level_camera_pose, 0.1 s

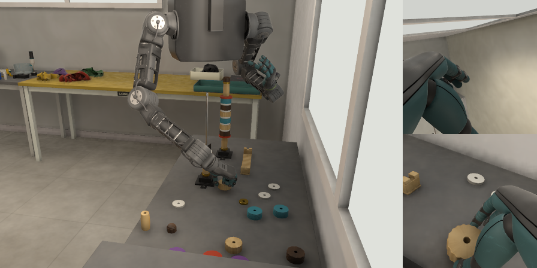R 103 663 1231, 2 92 39, 100 0 -5, 31, tips 15 15 124, 15 77 125, 6 44 66, -10 41 57. L 239 203 1486, -78 -63 -6, -31 29 90, 96, tips 15 12 123, 21 -106 124, 4 -106 125, -13 -107 122. Base. Camera 695, 0 34 94, 100 -1 0
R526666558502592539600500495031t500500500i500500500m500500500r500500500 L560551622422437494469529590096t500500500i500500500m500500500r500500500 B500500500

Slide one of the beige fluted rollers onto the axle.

R524656555504592539600500491015t501513498i501488498m500500497r500501498
